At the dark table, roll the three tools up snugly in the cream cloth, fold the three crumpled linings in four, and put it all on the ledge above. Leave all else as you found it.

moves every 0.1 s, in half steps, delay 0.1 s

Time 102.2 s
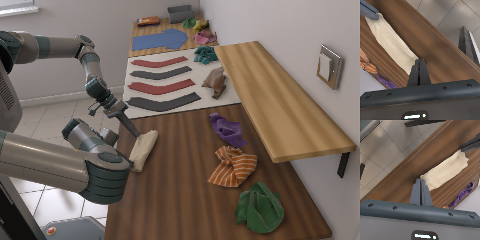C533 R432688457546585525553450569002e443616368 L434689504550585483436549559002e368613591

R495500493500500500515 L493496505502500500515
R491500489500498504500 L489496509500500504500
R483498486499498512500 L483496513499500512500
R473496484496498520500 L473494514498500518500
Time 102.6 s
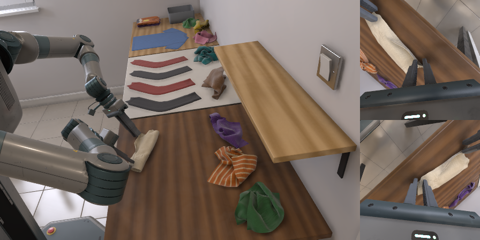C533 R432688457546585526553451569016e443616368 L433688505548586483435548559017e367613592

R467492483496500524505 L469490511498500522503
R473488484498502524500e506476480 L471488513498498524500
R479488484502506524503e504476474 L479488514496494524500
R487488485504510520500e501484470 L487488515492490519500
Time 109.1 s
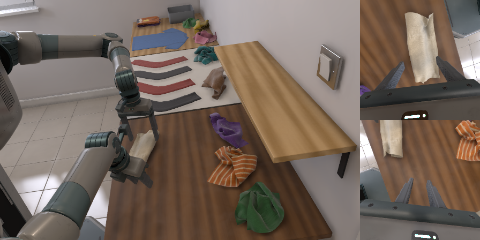C533 R452670415518591538591501458041e418605307 L444680485507600499402507519100e410606565

L498514500
L498520500500500500497
L500526500
L500530502
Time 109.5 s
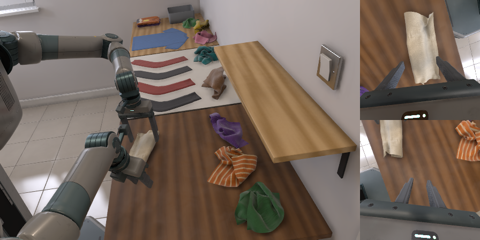C533 R452670415518591538591501458041e418605307 L444682485507600499402507519097e410607565

L500530502
L498526502
L498520500
L498516500
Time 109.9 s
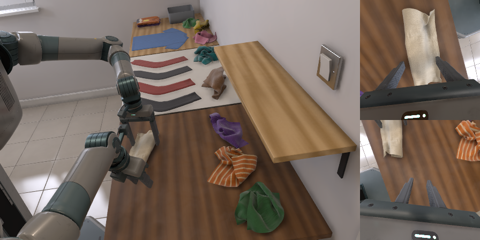C533 R452670415518591538591501458041e418605307 L444687485507600499402507519097e409610564

hold
hold
hold
hold
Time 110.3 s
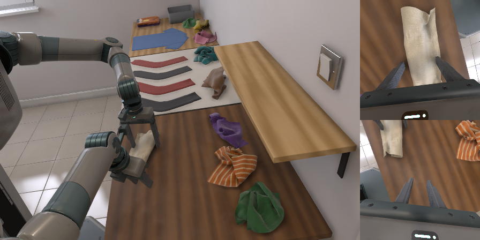C533 R452670415518591538591501458041e418605307 L444689485507600499402507519097e409611564

L498498500500500498497
hold
L498498500500500500497
hold
L500498500500500500497
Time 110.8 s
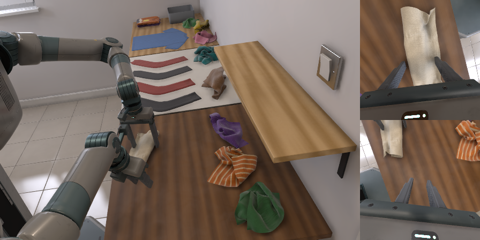C533 R452670415518591538591501458041e418605307 L444689485507600499402507519091e409611564

hold
L498498500500500500497
hold
L498498500500500500497
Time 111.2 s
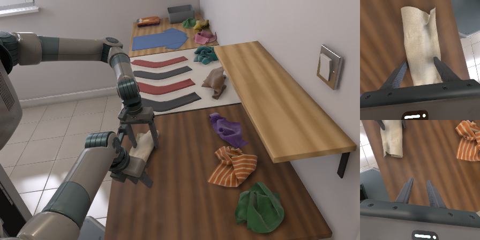C533 R452670415518591538591501458041e418605307 L444689485507600499402507519085e409611564

hold
L498500500500500500497
hold
L498500502500500500497
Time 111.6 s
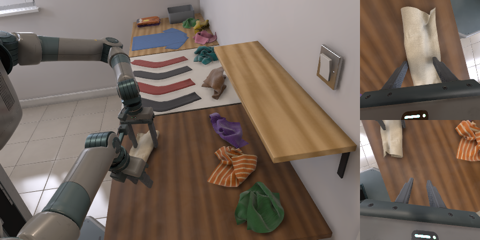C533 R452670415518591538591501458041e418605307 L444689485507600499402507519079e409611564

L498498502
L498498502500500500497
hold
L498498500500500500497
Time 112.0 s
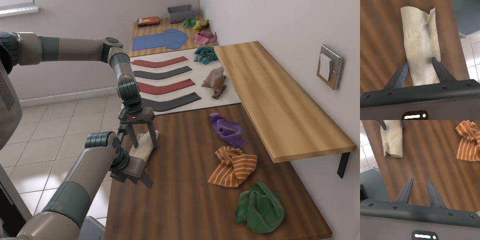C533 R452670415518591538591501458041e418605307 L444689485507600499402507519073e409611564

hold
L498498500500500500497
hold
L498498500500500498497
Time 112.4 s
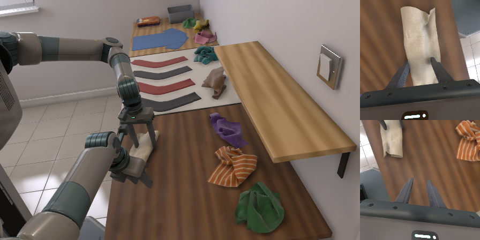C533 R452670415518591538591501458041e418605307 L444689485507600499402507519067e409611564

hold
L498498500500500500497
hold
L500498500500500500497
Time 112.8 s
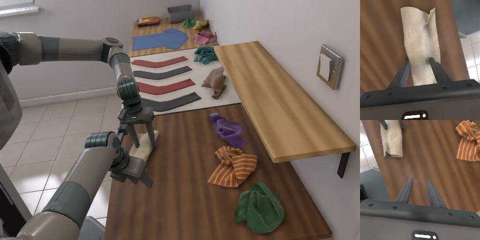C533 R452670415518591538591501458041e418605307 L444689485507600499402507519061e409611564

hold
L498498500500500500497
hold
L498498500500500500497
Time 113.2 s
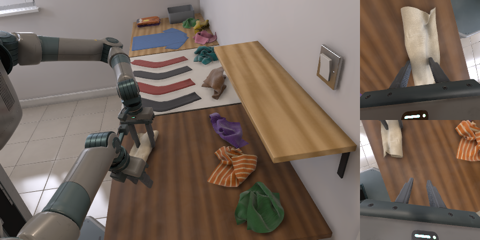C533 R452670415518591538591501458041e418605307 L444689485507600499402507519055e409611564

hold
L498498502500500500497
hold
L498500502500500500497
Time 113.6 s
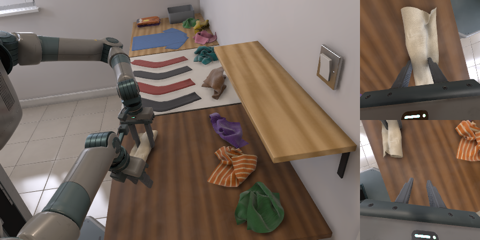C533 R452670415518591538591501458041e418605307 L444689485507600499402507519049e409611564

hold
L498500500500500500497
L498498500
L498498500500500498497
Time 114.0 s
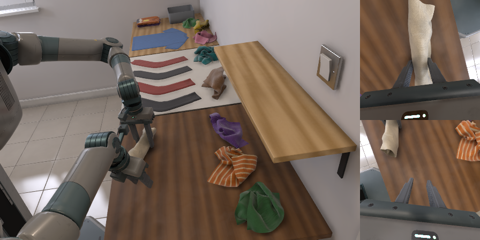C533 R452670415518591538591500458041e418605307 L444689485506600499402507519044e409611564

hold
L498498500500500500497
hold
L500498500500500500497
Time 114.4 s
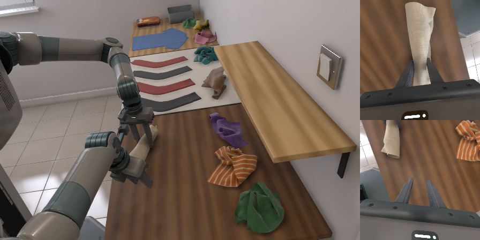C533 R452670415518591538591501458041e418605307 L444689485507600499402507519038e409611564

hold
L498498500500500500497
hold
L498498500500500500497
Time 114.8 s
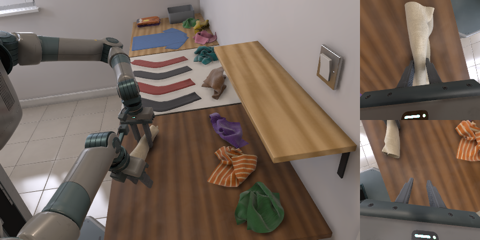C533 R452670415518591538591501458041e418605307 L444689485507600499402507519032e409611564

hold
L498500500500500500497
hold
L498500502500500500497
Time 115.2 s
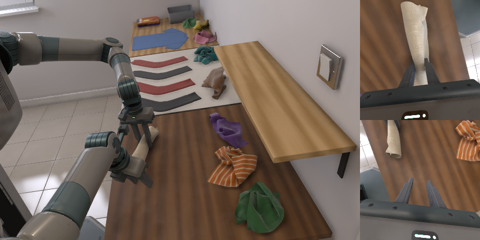C533 R452670415518591538591501458041e418605307 L444689485507600499402507519027e409611564

L498498502
L498498502500500500497
hold
hold
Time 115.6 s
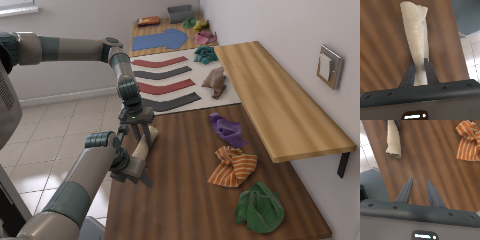C533 R452670415518591538591501458041e418605307 L444689485507600499402507519026e409611564

L500490500
L502480500
L504464500498500498500
L508452503498498498500
